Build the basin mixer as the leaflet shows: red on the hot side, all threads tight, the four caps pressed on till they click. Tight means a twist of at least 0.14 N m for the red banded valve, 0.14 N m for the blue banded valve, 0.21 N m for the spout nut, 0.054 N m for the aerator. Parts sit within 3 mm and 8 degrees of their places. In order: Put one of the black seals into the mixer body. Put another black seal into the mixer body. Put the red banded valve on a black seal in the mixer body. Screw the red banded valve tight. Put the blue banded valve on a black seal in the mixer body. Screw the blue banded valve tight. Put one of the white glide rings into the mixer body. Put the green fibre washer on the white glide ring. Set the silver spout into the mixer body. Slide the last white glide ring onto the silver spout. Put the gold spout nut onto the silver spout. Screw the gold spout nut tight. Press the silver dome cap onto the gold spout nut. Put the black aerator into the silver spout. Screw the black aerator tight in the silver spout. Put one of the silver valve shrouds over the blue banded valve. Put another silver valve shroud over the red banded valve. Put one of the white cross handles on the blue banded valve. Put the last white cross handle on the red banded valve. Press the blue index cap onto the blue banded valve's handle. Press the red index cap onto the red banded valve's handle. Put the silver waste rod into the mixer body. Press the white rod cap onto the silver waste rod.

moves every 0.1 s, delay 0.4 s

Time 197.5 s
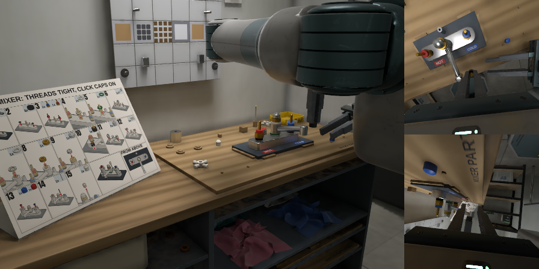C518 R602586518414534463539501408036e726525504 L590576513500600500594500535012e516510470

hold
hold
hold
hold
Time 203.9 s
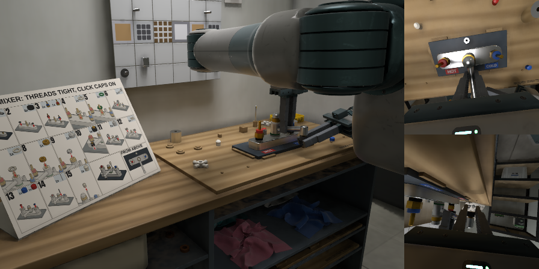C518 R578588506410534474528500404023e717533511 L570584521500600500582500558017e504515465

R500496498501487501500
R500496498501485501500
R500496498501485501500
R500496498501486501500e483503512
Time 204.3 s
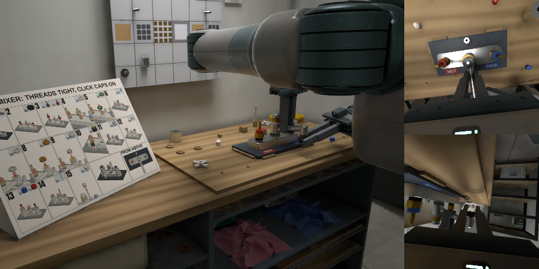C518 R578588505411535470532499405023e716533512 L570584521501600499582500557017e504515465

R500496498501490501500
R500497498
R500499498
R500501498
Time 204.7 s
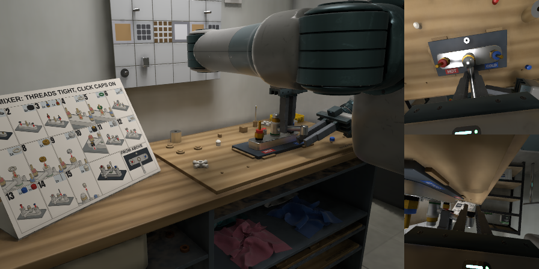C518 R578588505417535457546499411023e712534514 L570584521501600499582500557017e504515465

R500502498
R500503498
R500503499
hold
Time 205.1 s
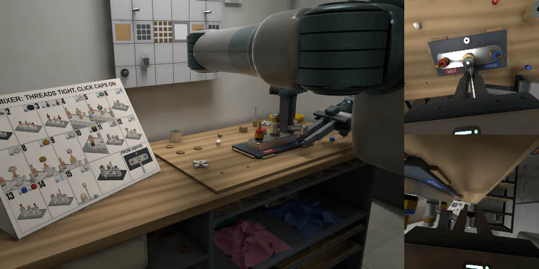C518 R578588505420535452551500414023e709534516 L570584521500600500582500557017e504515465

hold
hold
hold
R500500499
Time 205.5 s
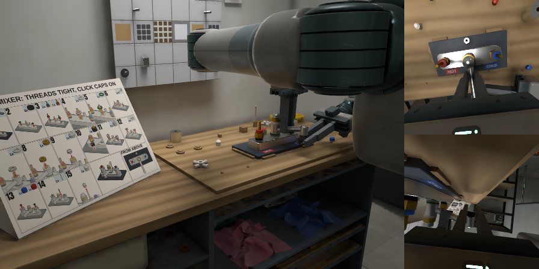C518 R578588505419534452552501414023e709535516 L570584521500600501582500557017e504515465

R500499499499500499515
R500499498499500499508
R500499499500501499500
R500499499500508499500
R500499499500514500500
R501498496500513500500
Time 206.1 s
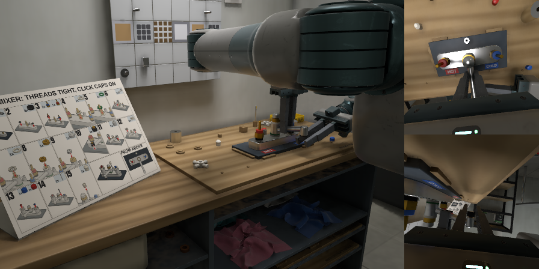C518 R578588505419534451552501414035e709535516 L570584521500600500582500557017e504515465

R501499493
R493502490500504500500
R484506488
R476509485
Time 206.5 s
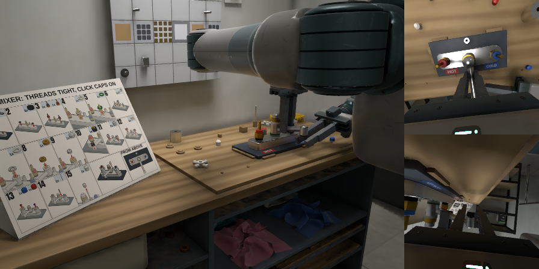C518 R578588505417534457546500411031e711534515 L570584521500600500582500557017e504515465

R472511484
R471512483
R472512485
R477509493 L500498499
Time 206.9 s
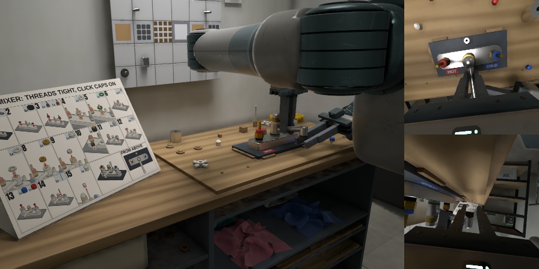C518 R576589503413534464539500408032e711535514 L570584520500600501582500557017e504515465

R485504503
R499498510
R513492513
R523489512
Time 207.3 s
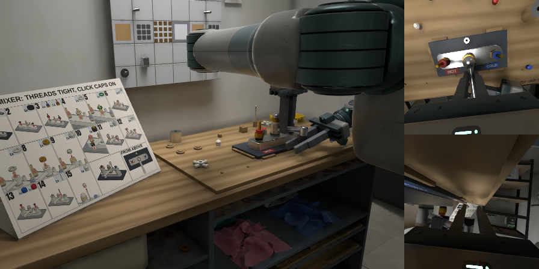C518 R567593499413534463539500408031e703540518 L570584520500600500582500557017e504515465

R527487513e521486490
R528486513
R527486512
R522490503
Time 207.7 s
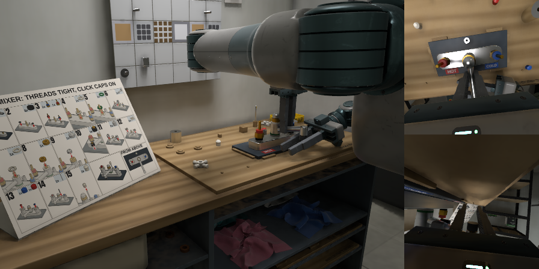C518 R567593502414534463539500408032e705539517 L570584521501600500582500558017e504515465

R515493494
R500499487
R487505485
R477508485
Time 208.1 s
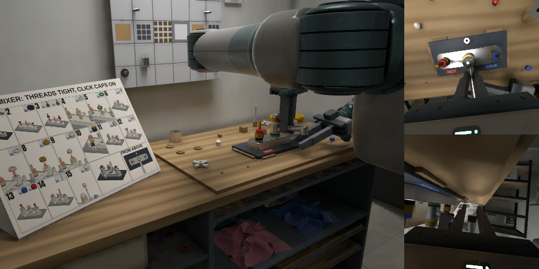C518 R576589505414534463539500408031e712534514 L570584521500600500582500558017e504515465

R473511484
R471512483
R472512485
R477509493
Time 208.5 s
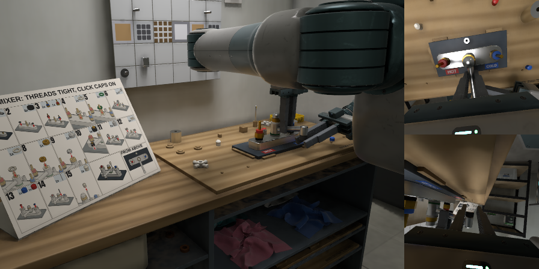C518 R577589504413534464539500408032e713534514 L570584521500600501582500557017e504515465

R485505502
R499498510
R513492512
R523489512
